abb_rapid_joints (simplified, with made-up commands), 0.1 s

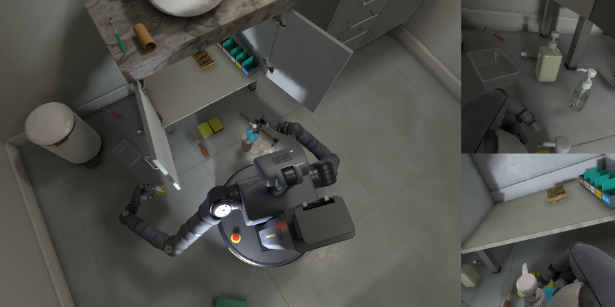R joints 17 35 -22 138 47 -66 71, 425 -43 349, -3 82 -57, 100 3 0, 10, tips 16 29 124, 16 63 125, 6 45 63, -10 43 56, -22 42 51. L joints -36 48 41 68 118 -67 -33, 297 587 129, 19 -68 -71, -96 -28 0, 23, tips 15 -20 124, 15 -74 125, 6 -43 74, -10 -40 66, -22 -39 60. Torso joints 23. Base. Camera -105 247 1621, 32 -10 -94, -26 -96 1
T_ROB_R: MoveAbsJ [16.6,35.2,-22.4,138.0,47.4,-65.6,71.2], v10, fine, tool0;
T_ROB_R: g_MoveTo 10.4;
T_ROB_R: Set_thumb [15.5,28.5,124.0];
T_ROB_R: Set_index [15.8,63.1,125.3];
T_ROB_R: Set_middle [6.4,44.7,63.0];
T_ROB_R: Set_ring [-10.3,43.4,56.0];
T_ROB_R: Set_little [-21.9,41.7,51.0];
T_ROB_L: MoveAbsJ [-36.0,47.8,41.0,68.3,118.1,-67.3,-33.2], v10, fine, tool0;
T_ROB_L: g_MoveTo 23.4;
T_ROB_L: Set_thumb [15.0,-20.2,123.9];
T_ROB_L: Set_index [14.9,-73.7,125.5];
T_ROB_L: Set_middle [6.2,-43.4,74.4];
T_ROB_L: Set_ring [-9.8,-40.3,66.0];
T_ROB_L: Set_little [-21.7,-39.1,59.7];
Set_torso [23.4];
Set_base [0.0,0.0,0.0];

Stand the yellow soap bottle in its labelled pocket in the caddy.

T_ROB_R: g_MoveTo 0.0;
T_ROB_R: Set_thumb [17.3,40.6,121.0];
T_ROB_R: Set_index [17.6,50.3,121.4];
T_ROB_R: Set_middle [6.4,44.8,63.1];
T_ROB_R: Set_ring [-10.6,42.8,56.5];
T_ROB_R: Set_little [-21.4,41.7,51.0];
T_ROB_L: MoveAbsJ [-36.2,46.2,40.1,71.5,116.9,-65.1,-31.9], v150, fine, tool0;
T_ROB_L: g_MoveTo 23.6;
T_ROB_L: Set_thumb [15.0,-20.3,124.1];
T_ROB_L: Set_index [14.9,-73.8,125.1];
T_ROB_L: Set_middle [6.1,-43.5,75.0];
T_ROB_L: Set_ring [-10.0,-40.4,65.6];
T_ROB_L: Set_little [-21.2,-39.1,59.0];
